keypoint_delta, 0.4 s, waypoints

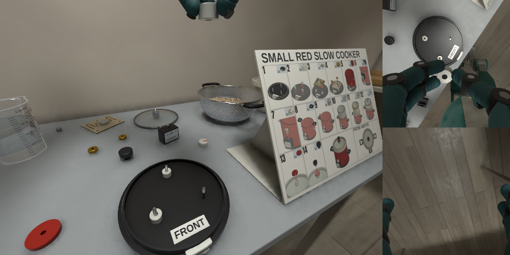R 499 -27 -41, 0 100 0, -16 0 99, 126, tips 0 -75 146, 12 74 147, -12 74 147. L 21 -40 184, -4 100 2, 76 4 -65, 10, tips 0 15 145, 12 -10 146, -12 -14 147. Base. Head 36 29. Camera 273, 0 48 88, 100 0 0

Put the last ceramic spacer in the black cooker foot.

R500500500 L500508500491500506507501494t500497499i500501499m500505498 B500500500 E500500
